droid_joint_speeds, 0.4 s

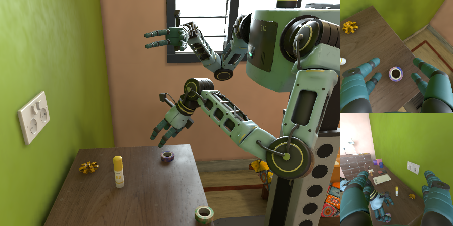R joints 4 39 2 143 -97 49 -108, 416 -83 382, 50 87 -7, 87 -50 0, 112, tips 19 -66 131, 19 66 131, -19 66 131, -19 -66 131. L joints 16 28 -45 125 22 -81 109, 429 38 89, 45 -33 -83, -60 -80 0, 67, tips 19 41 131, 19 -41 131, -19 -41 131, -19 41 131. Torso joints 725. Camera 470 828 504, -7 -92 -39, -100 8 -1

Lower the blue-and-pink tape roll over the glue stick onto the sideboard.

[0.00, 0.00, 0.00, 0.00, 0.00, 0.00, 0.00, 0.00, 0.000, 0.000, 0.000, 0.000, 0.000, 0.000, 0.000, 0.000, 0.000, 0.000, 0.000, 0.000, -0.01, -0.01, -0.01, -0.03, -0.02, 0.02, 0.00, 0.40, 0.000, 0.000, 0.000, 0.000, 0.000, 0.000, 0.000, 0.000, 0.000, 0.000, 0.000, 0.000, 0.000]
